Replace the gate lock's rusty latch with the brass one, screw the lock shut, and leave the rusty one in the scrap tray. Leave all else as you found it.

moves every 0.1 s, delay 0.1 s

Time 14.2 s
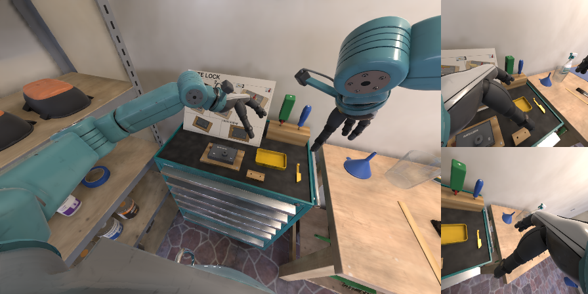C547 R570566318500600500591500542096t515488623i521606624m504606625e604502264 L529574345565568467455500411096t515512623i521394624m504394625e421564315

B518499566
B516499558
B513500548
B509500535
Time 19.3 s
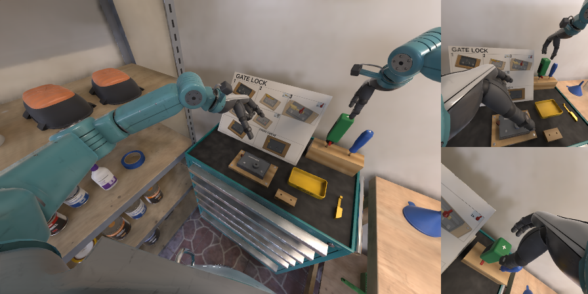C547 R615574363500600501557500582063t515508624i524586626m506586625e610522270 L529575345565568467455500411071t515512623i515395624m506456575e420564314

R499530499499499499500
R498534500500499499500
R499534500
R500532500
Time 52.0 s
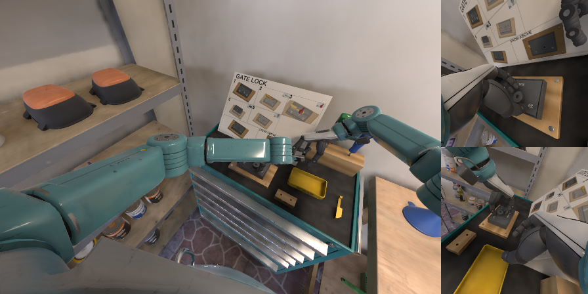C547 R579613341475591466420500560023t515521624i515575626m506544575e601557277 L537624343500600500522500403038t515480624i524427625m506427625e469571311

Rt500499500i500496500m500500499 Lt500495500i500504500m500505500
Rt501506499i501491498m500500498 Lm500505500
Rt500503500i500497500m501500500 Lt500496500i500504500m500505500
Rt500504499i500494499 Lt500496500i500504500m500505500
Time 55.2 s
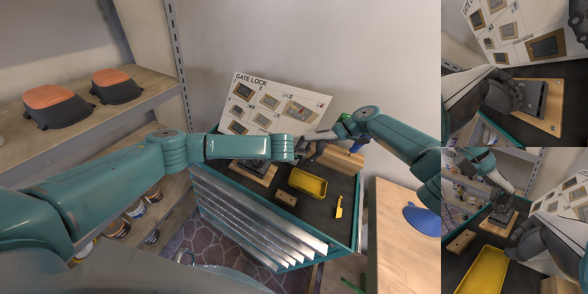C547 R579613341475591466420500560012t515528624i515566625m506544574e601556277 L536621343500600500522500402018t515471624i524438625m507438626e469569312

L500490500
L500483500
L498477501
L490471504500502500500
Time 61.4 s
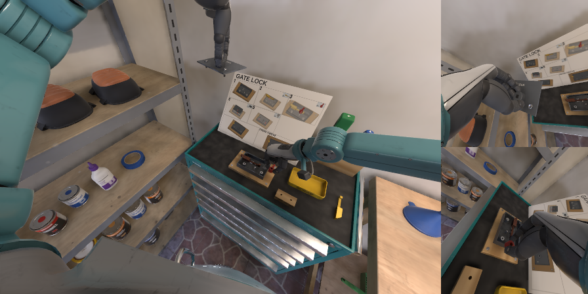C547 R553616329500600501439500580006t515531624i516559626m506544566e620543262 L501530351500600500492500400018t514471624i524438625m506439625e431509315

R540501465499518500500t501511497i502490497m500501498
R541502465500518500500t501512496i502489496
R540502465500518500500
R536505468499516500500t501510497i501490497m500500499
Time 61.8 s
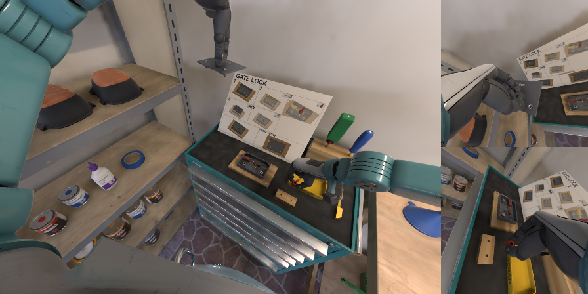C547 R570617314500600501462499593005t515532624i516559625m506545563e631545242 L501530351500600500492500400018t514471624i524438625m506439625e431509315

R529511474499512500500t501511497i501489497
R519518483500508500500t501510498i501490497e504504481
R510524491500504500500t501506499i501494498
R504525497t501505499i501495498m500500501
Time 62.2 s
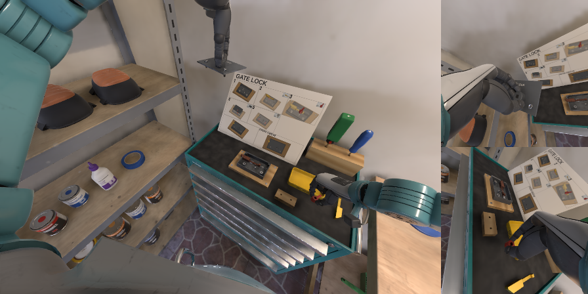C547 R580622305500600501478499597005t515532624i516559626m506545563e633548232 L501530351500600500492500400018t514471624i524438625m506439625e431509315

R501523499499500499500m500499502
R500517500
R500510500m500499502
R500504500
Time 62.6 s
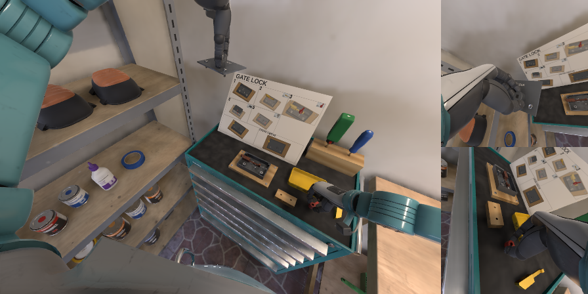C547 R581631304501600500478500598006t515531624i516560625m506544564e632551234 L501530351500600500492500400018t514471624i524438625m506439625e431509315

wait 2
R500500500
hold
Rt501504499i500496499
R500501500t500501500i500499500
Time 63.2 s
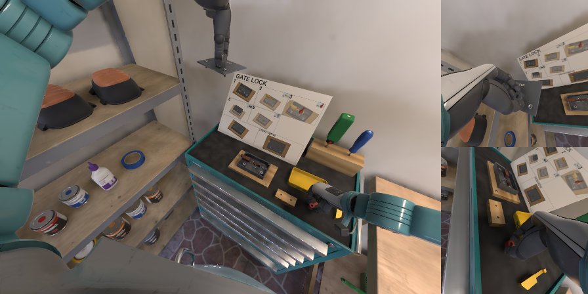C547 R581632304501600500478500598005t515531624i516560625m506544565e632551234 L501530351500600500492500400018t514471624i524438625m506439625e431509315

Rt500499500i500501500
Rt500499500i500501500
Rt500498500i500502500
Rt500497500i500502500
Rt500495500i500506500m500500501
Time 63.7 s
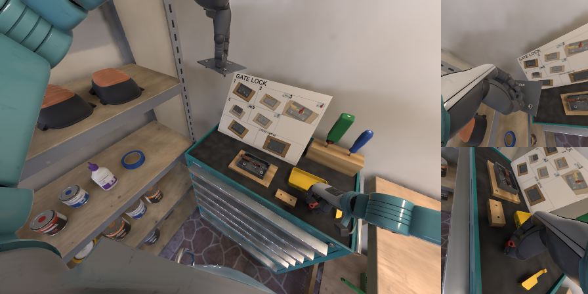C547 R581632304501600500478500598009t515529625i516562626m506544565e632551234 L501530351500600500492500400018t514471624i524438625m506439625e431509315

Rt500497500m500499503
R500499500m500498504
R500496500m500498504
R500490500m500499503
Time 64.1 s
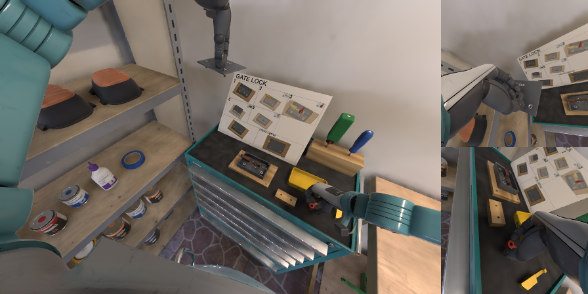C547 R581631305501600500478500598014t515526625i516567626m506542569e632551234 L501530351500600500492500400018t514471624i524438625m506439625e431509315

R499481500500501500500m500500502
R496475503501502500500t500504500i500496500m500502504
R489475511501505500500t500504499i500496499
R480479520500510500500t500508498i500492498m500501500
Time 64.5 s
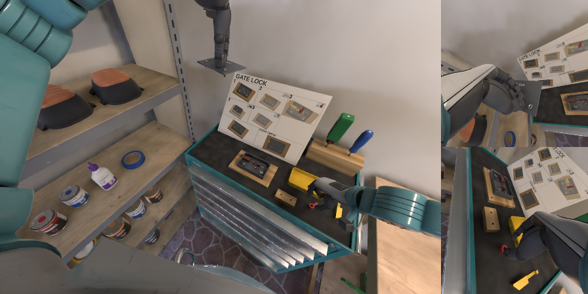C547 R579622307501600501482499598011t515528624i516565626m506543573e633548235 L501530351500600500492500400018t514471624i524438625m506439625e431509315

R468486532500515500500t500501500i500499500m500500501e483503549
R460493540501518500500t500503499i500496499m500500499e472506563
R456496544502520500500t501506499i501493499m500500497
R455496544502521500500t500499500i499500500m500500501
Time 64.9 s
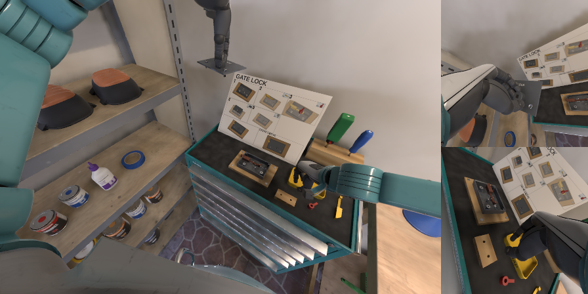C547 R564618322500600501506499600003t515533623i516560624m507543572e622551258 L501530351500600500492500400018t514471624i524438625m506439625e431509314

R454496544502521500500t500502500i500498500m500500501
R454497544502521499500t499496501i499506501e441510552
R455498544502521499500m500501501e436507545
R456498543502520499500e433506537
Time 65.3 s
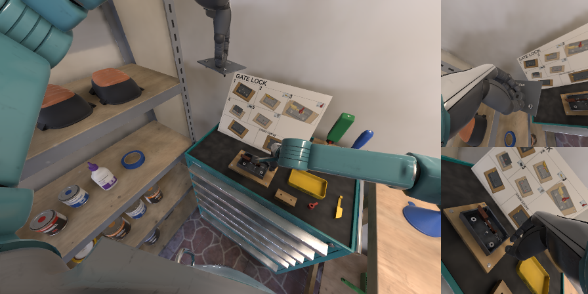C547 R545617340502600503536497593006t515532624i515562625m507543573e598555279 L501530351500600500492500400018t514471624i524438625m506439625e431509314

R461501538502518500500e437506527
R469504530502515500500
R481505519502509500500
R491506509501504500500
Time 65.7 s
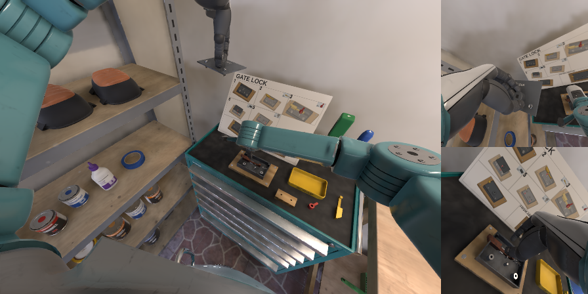C547 R531617353502600504555495583008t515530624i515563625m507544574e575558288 L501530351500600500492500400018t514471624i524438625m506439625e432509314

hold
R501502501
hold
hold
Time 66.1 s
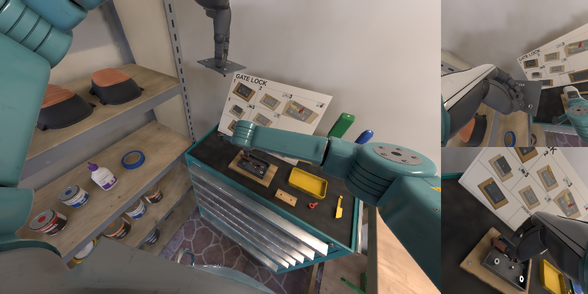C547 R531619354502600504556495583008t515530624i515563625m507544574e574558288 L501530351500600500492500400018t514471624i524438625m506439625e431509315

R500500500
hold
R500501500
R500503500
R499507500 Lt500485496i500506498
R499511501500501499500
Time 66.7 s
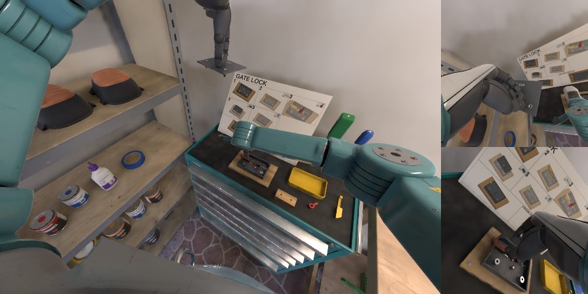C547 R531620354502600505556495583008t515530624i515563625m507544574e573559288 L501530351500600500492500400018t514471624i524438625m506439625e431509315

R499514501
R500514500
R500513499
R500510500
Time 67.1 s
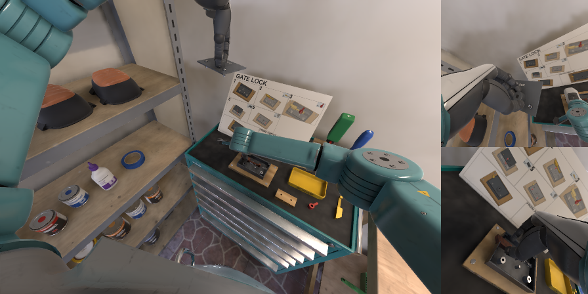C547 R530626354503600504557494582008t515530624i515563625m507544574e571562287 L501530351500600500492500400017t514471624i525439625m506439625e431509315

R500507500
hold
hold
Rt500502501i500500501
Rt500504501i500498501
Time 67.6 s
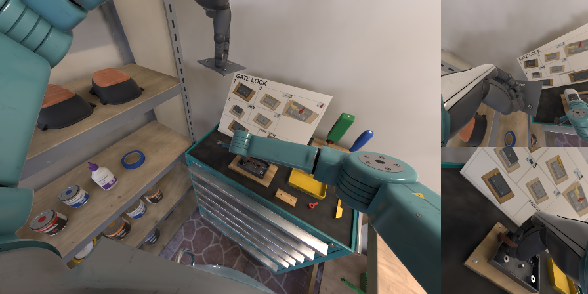C547 R530627354503600505557494582007t515530624i516562625m507544574e571563287 L501530351500600500492500400017t514471624i525439625m506439625e431509315

Ri500500501
Rt500502500
Rt501508497i501493497m500500499
Rt501515495i502486495m500500497
Rt502519493i503482493
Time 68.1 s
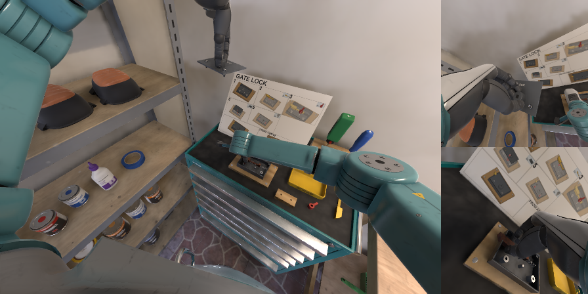C547 R530627354503600504557494582004t515533625i516560625m507544574e571563287 L501530351500600500492500400017t514471624i525439625m506439625e431509315

Rt502518494i503484494m500500497
Ri503484494m500500497
Rm500500497
Rm500500497
Lt502485496m500510495
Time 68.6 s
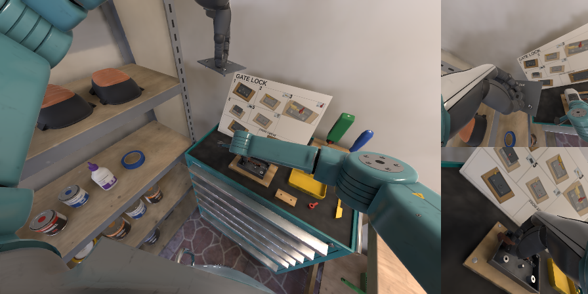C547 R530627354503600504557494582003t515534624i516559625m507544568e571563287 L501530351500600500492500400017t514471624i525439625m506439625e431509315

R500499500m500500497
R500497500
R500493500
R500490500m500500497
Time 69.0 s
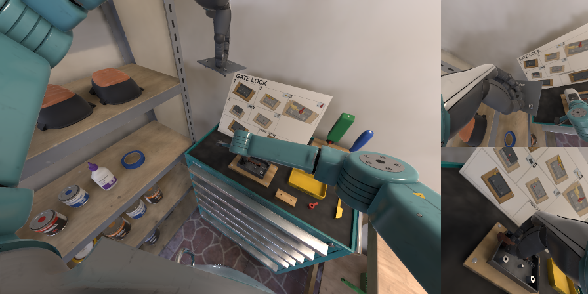C547 R530626354503600504557494582003t515534624i516559625m507544566e571563287 L501530351500600500492500400018t515471624i525438625m506439625e431509315

R500486500
R500482500
R503480498e509487501
R509481495e515487500
